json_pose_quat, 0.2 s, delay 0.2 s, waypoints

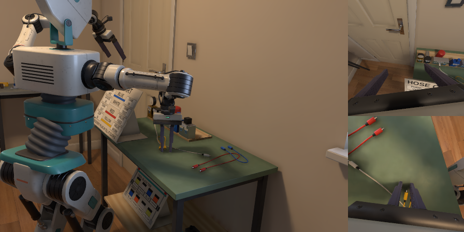R 266 -414 14, -13 -6 -99, -47 88 0, 27. L 574 75 382, 58 -18 -79, -30 -95 0, 128. Base. Camera -953 -974 551, 88 38 -27, 41 -91 5
{"right": {"position": [0.266, -0.414, 0.014], "rotation": [0.070, 0.240, -0.968, 0.016], "gripper": 0.027}, "left": {"position": [0.574, 0.075, 0.382], "rotation": [0.048, 0.936, -0.144, 0.316], "gripper": 0.128}, "base": [0.000, 0.000, 0.000]}

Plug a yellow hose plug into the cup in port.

{"right": {"position": [0.264, -0.403, 0.014]}, "left": {"position": [0.574, 0.074, 0.382], "rotation": [0.049, 0.938, -0.140, 0.314]}}
